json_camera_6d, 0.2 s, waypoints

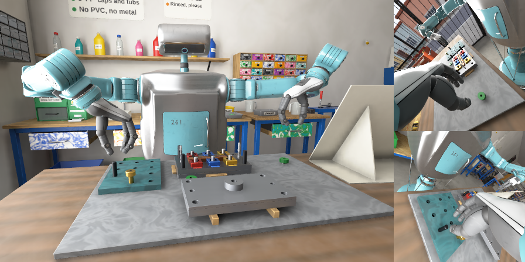R -210 47 558, 1 98 19, 78 -13 61, 20, tips 15 29 124, 24 65 126, 6 64 126. L 308 -33 677, 0 98 19, 96 -5 26, 41, tips 15 -18 124, 23 -74 126, 7 -74 125. Base. Camera 1136, 0 -98 -19
{"right": {"position": [-0.210, 0.047, 0.558], "rotation": [-0.626, -0.140, 0.767, 0.780, -0.129, 0.612], "gripper": 0.020, "thumb": [0.015, 0.029, 0.124], "index": [0.024, 0.065, 0.126], "middle": [0.006, 0.064, 0.126]}, "left": {"position": [0.308, -0.033, 0.677], "rotation": [-0.264, -0.189, 0.946, 0.965, -0.049, 0.259], "gripper": 0.041, "thumb": [0.015, -0.018, 0.124], "index": [0.023, -0.074, 0.126], "middle": [0.007, -0.074, 0.125]}, "base": [0.000, 0.000, 0.000]}

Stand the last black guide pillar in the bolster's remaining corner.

{"right": {"position": [-0.221, 0.073, 0.561], "rotation": [-0.646, -0.144, 0.750, 0.763, -0.124, 0.634], "gripper": 0.020, "thumb": [0.015, 0.029, 0.124], "index": [0.024, 0.065, 0.126], "middle": [0.006, 0.064, 0.126]}, "left": {"position": [0.308, -0.033, 0.678], "rotation": [-0.264, -0.188, 0.946, 0.965, -0.049, 0.259], "gripper": 0.041, "thumb": [0.015, -0.018, 0.124], "index": [0.023, -0.074, 0.126], "middle": [0.007, -0.074, 0.125]}, "base": [0.000, 0.000, 0.000]}
